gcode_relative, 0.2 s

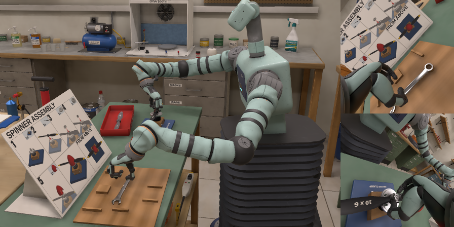R 496 -64 85, 0 1 -100, -56 83 0, 12, tips 14 22 90, 14 57 92, 5 36 62. L 587 464 46, 1 0 -100, -98 20 -1, 14, tips 14 -21 90, 14 -58 92, 5 -37 62. Base. Camera 415 1499 683, 1 -93 -36, -100 -1 -1

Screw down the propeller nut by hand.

T1 G91 G1 X-1.0 Y-0.1 Z0.2 A0.0 B0.2 C21.9 S12.1
T2 G91 G1 X0.0 Y0.0 Z0.0 A0.0 B0.0 C0.0 S14.4
